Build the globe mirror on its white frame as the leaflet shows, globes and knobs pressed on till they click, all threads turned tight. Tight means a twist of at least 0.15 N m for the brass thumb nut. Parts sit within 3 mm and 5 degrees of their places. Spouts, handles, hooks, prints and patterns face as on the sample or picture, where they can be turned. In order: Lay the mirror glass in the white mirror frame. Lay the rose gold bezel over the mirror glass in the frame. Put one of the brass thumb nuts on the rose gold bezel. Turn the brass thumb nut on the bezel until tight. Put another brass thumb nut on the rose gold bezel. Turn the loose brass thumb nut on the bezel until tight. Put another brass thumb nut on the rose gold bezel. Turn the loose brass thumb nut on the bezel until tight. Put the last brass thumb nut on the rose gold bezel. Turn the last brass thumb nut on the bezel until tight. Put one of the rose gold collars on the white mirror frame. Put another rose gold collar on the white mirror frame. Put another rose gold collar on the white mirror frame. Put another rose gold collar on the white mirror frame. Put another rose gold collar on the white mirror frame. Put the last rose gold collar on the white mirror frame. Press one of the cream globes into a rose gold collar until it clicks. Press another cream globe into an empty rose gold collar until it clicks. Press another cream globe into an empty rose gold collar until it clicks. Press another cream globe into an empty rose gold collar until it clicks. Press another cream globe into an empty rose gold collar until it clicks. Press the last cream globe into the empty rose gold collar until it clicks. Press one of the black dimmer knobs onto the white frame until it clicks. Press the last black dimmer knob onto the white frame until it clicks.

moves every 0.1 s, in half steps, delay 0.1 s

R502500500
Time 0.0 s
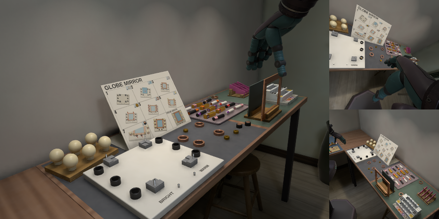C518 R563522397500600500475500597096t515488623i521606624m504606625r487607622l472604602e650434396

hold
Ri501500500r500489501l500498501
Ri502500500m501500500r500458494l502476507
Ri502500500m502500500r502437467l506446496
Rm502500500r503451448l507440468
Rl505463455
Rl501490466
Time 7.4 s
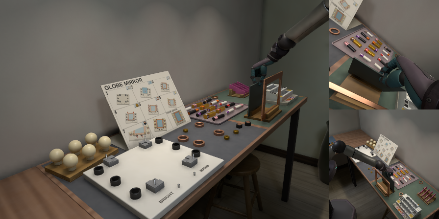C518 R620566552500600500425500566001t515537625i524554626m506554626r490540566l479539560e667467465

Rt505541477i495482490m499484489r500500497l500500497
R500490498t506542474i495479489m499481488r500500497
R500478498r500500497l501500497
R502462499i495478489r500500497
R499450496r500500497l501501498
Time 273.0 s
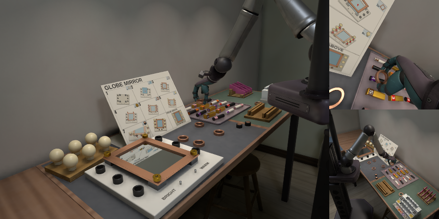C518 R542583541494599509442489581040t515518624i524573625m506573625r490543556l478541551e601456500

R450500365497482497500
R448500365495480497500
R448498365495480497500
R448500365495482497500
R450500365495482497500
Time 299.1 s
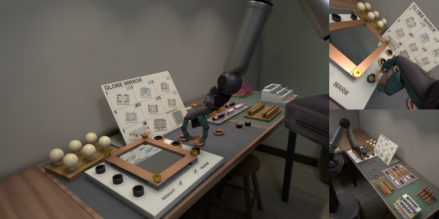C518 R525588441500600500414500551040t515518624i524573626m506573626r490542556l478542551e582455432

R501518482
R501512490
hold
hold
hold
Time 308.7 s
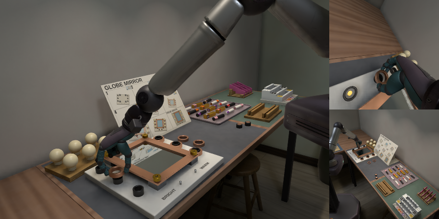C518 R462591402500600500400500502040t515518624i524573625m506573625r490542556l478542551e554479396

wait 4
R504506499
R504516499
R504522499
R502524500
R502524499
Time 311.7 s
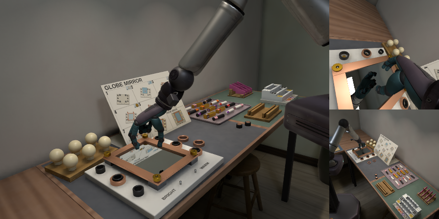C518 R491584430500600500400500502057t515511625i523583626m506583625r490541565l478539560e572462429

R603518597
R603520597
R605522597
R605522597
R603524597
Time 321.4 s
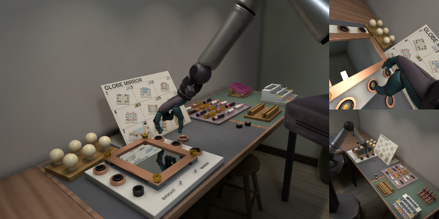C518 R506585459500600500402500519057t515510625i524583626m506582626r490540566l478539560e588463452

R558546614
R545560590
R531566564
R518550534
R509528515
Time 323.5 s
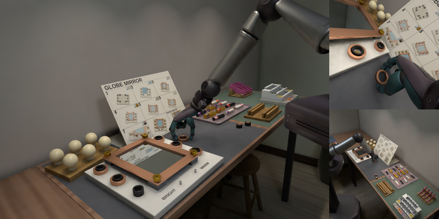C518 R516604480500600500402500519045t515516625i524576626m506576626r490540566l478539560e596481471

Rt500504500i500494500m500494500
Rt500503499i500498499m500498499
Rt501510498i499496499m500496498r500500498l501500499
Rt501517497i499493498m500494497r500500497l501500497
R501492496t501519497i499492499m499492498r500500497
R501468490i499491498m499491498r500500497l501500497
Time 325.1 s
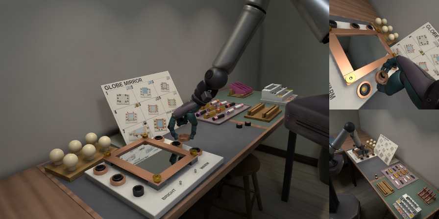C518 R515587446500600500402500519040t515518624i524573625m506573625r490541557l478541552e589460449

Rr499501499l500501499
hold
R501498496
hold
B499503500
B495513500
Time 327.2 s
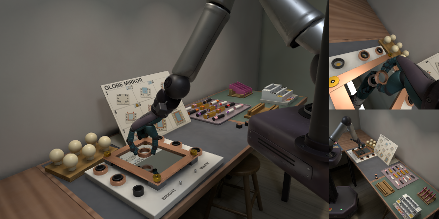C518 R481587421500600500402500519040t515518624i524573625m506573625r490542556l478542551e555460424

hold
R500492461
R498486421
R496482386
R497482373t500518497m501492498r500501499
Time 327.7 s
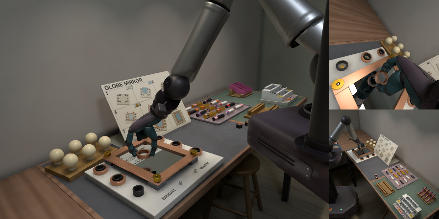C518 R480586411500600500402500519040t515518624i524573625m506573625r490542556l478542551e552458418

R498490371
R498502378
R500526405
R498544435
R500542467e461538509
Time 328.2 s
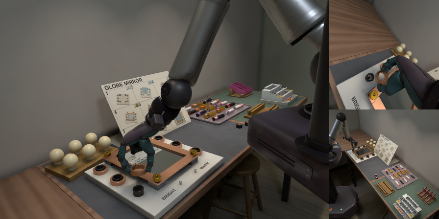C518 R479587390500600500402500519040t514517624i524572625m507573625r490543556l478542551e543458405

Re477524511
hold
hold
hold
Rt503518497
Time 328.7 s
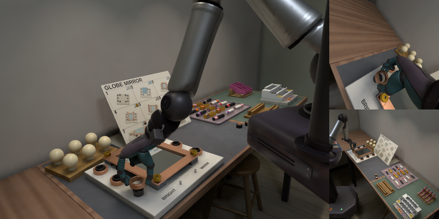C518 R479591387500600500402500519040t514517624i524572625m507573625r490543556l478542551e540460406

R502498499
hold
hold
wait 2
R503508497
R501516494
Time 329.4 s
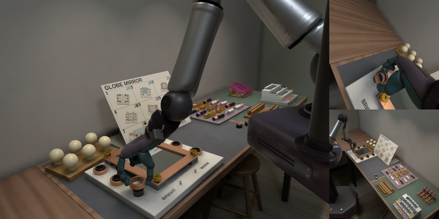C518 R479591387500600500402500519040t515517624i524572625m507573625r490543556l478542551e540461406

R501522496
R501522496
R502524499
R502526499
hold
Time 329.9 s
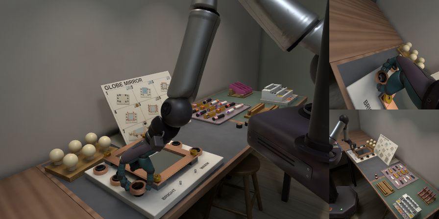C518 R479596387500600500402500519040t515517624i524572625m507573625r490543556l478542551e537465408

R502510499
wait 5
R503500497
hold
hold
R503498497
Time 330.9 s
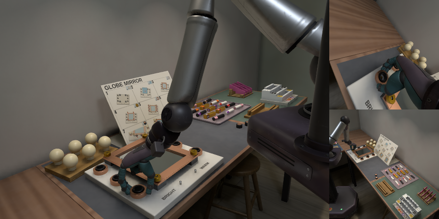C518 R479598387500600500402500519040t514518624i524573625m507573625r490543556l478542551e536467409

hold
hold
Rt502509499i499496500m499495499
R503496497t501500500i500499500m500499500
Rt500498500i500502500m500502500
R502490499t500496500i500504500m501504500
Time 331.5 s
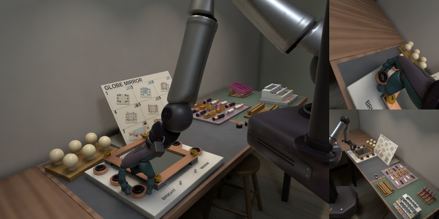C518 R479598386500600500402500519043t514516624i524574625m507575626r490543556l478542551e536466409

R495468505500502500500t500492500i500509500m500509500r500499502l500499501
R481442516t500494500m500508499r500498506l501497503
R454434536500506500500t501498500m499504500r500499504l500499504
R428438556500508500500i500501500m500501500r500497504l501499503
R405454573500510500500r500498504l501500505
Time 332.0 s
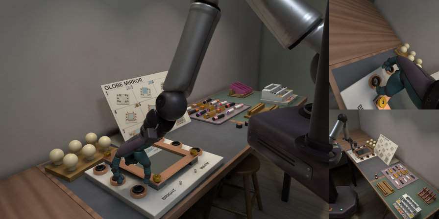C518 R473589391500600500402500521058t515510624i524583626m506583626r490541561l478540555e540459403

R392464582500510500500
R387474585502510500500l500500504
R386476584501510502500r500501502l500500502
R386476582501510502500
R396476577501508502500
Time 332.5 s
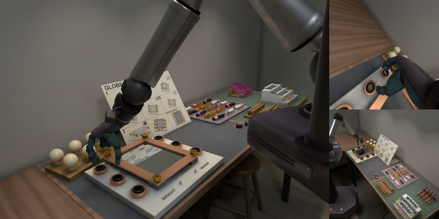C518 R448583410500600499404501529057t515511624i524582626m507583626r490540565l479539560e530464383

R428482554
hold
hold
hold
hold
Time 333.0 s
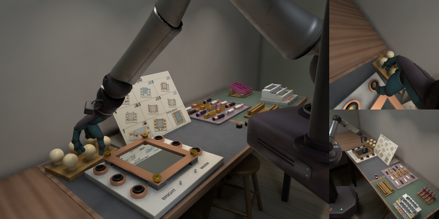C518 R441581415500600500405500530057t515511624i524582626m507583626r490540566l479539560e525471377

R502500500
B502503500
B508514500
B516528500
B522538500
B522539500
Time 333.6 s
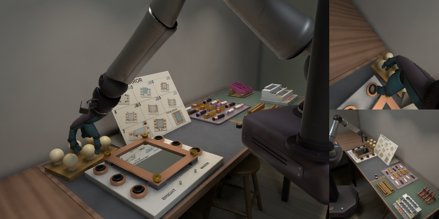C518 R429582418500600500405500531057t515511624i524582626m507583626r490540566l479539560e513471380

B518532500
B510519500
hold
hold
hold
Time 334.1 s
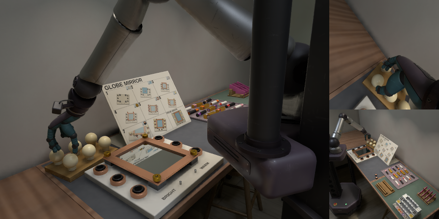C518 R419581421500600500405500530057t515511624i524582626m507583626r490540566l479539560e504470383

hold
hold
hold
hold
R502496499
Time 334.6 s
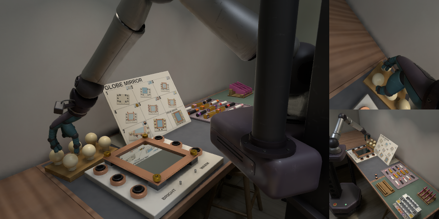C518 R419582421500600500405500531057t515511624i524582626m507583626r490540566l479539560e504471382

hold
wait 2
R476496521500502500500
R447494544500506500500
R424496561500508500500
R420502564500508500500
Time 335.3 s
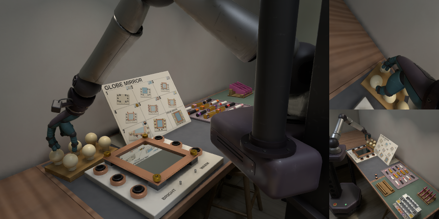C518 R414581425500600500405500532057t515511624i524582626m507583626r490540566l479539560e499478381

R433516553
R450526541
R471524524
hold
hold
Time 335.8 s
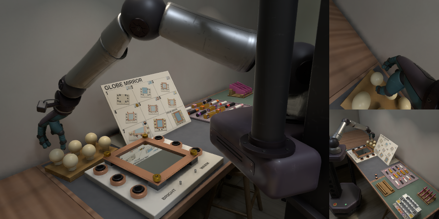C518 R402585435501600500406501535057t515511624i524582626m507583626r490540566l479539560e493490385

hold
hold
hold
R508512494
R511526490
R511536490
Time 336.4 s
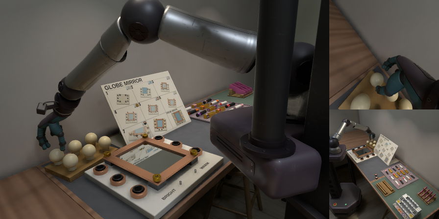C518 R402587434500600500406500535057t515511624i524582626m507583626r490540566l479539560e493491385

R508536494
R505524497
hold
hold
R502500499
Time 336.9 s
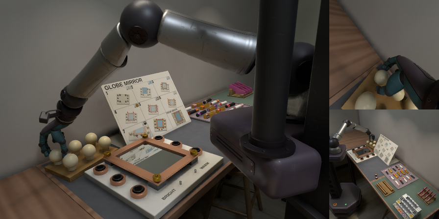C518 R403592434500600500406500535057t515511624i524582626m507583626r490540566l479539560e493493386

hold
hold
R504496499t500505500i500495500m500495500
hold
Rt500505500i500495500m500494500
R504498499t500504500i500495500m500494500
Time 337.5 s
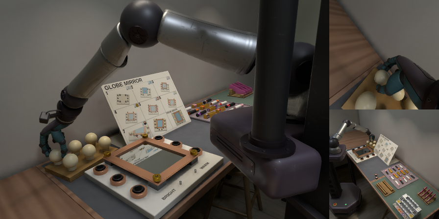C518 R403592434500600500406500535048t515515625i524578626m507578626r490540566l479539560e493493386

R502500499t500504500i500495500m500494500
Rt500504500i500494500m500494500
Rt500501500i500499500m500499500
Rt500508498i499497499m499496498r500500499l500500499
Rt501517497i499493498m499493497r500500497l500500497
R504498499t501521496i499490498m499490497l501500497
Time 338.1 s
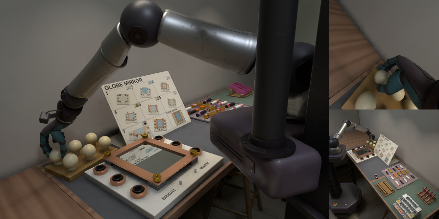C518 R403592434500600500406500535041t515518624i524573625m506573625r490540565l478539559e493493386

R504488499r500500497e499502487
R502478499t501521496i499490498m500490497r500500497l501501498e502496486
R502462499i499489498l501500498
R503450497r500500497l500500498
R507432498
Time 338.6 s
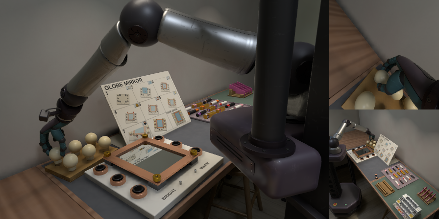C518 R403589433500600500406500535039t515519624i524573625m506573625r490540560l479540555e493490384

R516418494r500501497l500500498
R539408483500502500500
R565404473l500501498
R592418462e566394459
R613440455r500501499e575394465
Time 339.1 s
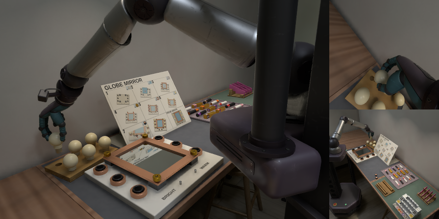C518 R410572431500600500407500536039t515519624i524572625m506573625r490541557l478540552e502474379

R627470448e580400479
R631496447r499501499l500501499e579410499
R627528448e570426532
R617552454e558444579
R594568464r500502500
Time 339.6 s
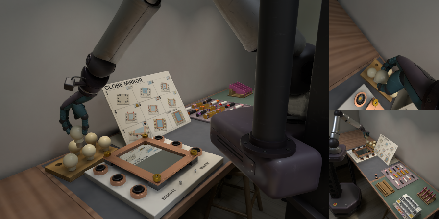C518 R434569421499600500407499536039t515519624i524572625m506573625r490542556l478542551e518455383

R566568476
R539550485
R518526488
hold
hold
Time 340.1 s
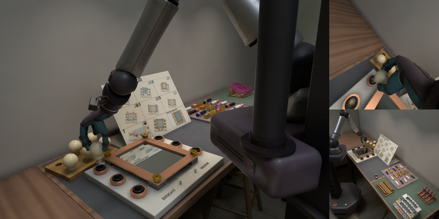C518 R445580417500600500407500536039t515519624i524572625m506573625r490543556l478542551e521455402

hold
hold
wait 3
R500504498
R500510500
R500512500
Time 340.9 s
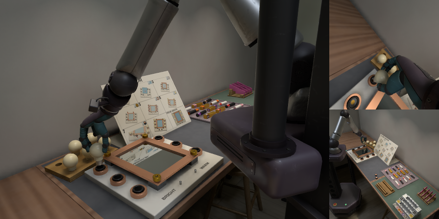C518 R445581416500600500407500536039t515519624i524572625m506573625r490543556l478542551e521456403

R502512500
R502514500
R502514499
R502510499
hold
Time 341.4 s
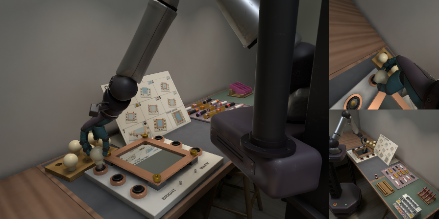C518 R445584416500600500407500536039t515519624i524572625m506573625r490543556l478542551e519458406

hold
R502500499
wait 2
R502504499t504532490i497484496m500485495r500499500
R502508499t505543483i497478493m500479492
R502516499t505543483i497477493
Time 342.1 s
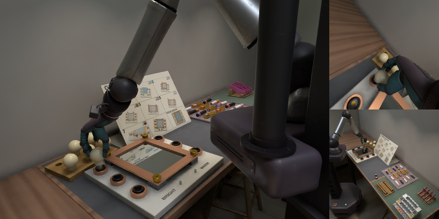C518 R445585416500600500407500536038t515520624i523572625m507573625r490543556l478542551e519458407

R502520500t505544482i497475492m499477491
R502524499r500501500
R500526500
R500532498
R500538498i498476493
